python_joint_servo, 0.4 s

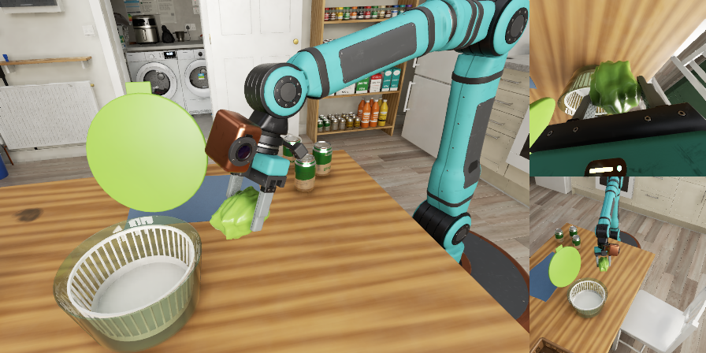R joints -17 3 99 8 56 -18, 730 231 195, 32 22 -92, -53 85 2, 66. Camera 760 659 518, -14 -86 -50, -98 18 -3
arm.servo_j([-0.294, 0.050, 1.727, 0.146, 0.978, -0.315])
arm.gripper.move(0.066)

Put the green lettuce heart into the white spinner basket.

arm.servo_j([-0.257, 0.261, 1.454, 0.128, 1.149, -0.326])
arm.gripper.move(0.062)
